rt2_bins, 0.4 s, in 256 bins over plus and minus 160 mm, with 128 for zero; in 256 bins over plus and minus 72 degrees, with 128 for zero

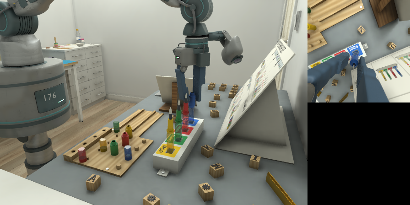R 752 24 118, 2 1 -100, 66 75 2, 27. Base. Camera 915 -613 336, -40 85 -34, 91 42 -2

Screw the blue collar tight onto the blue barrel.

0 120 131 128 128 128 211 179 128 128 128
